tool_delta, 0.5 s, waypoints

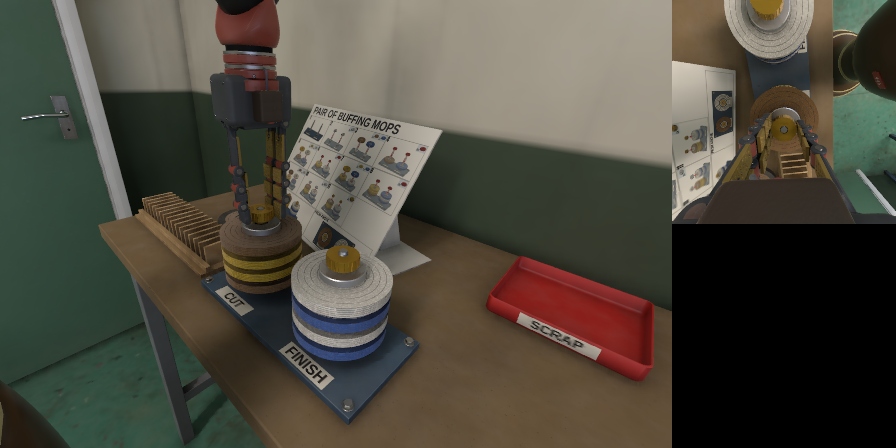R -107 187 437, 0 100 0, -74 0 -67, 38. Base. Camera 344, 2 44 90, 100 -4 0

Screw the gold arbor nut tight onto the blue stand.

R500500500500500616492
